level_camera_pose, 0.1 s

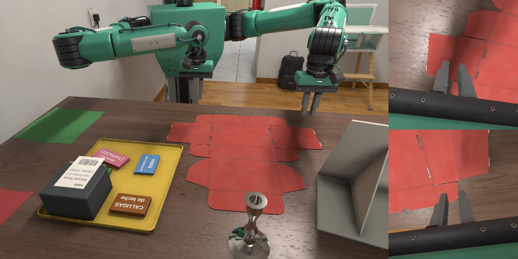R -1 380 821, -1 100 0, -99 -1 12, 18. L 343 377 683, 0 100 0, -99 0 12, 15. Base. Camera 504, -1 54 84, 100 2 0
R500595455499600500401499512018 L586594421500600500401500512015 B500500500

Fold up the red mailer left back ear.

R498600458499600500401499512001 L586600418500600500401500512001
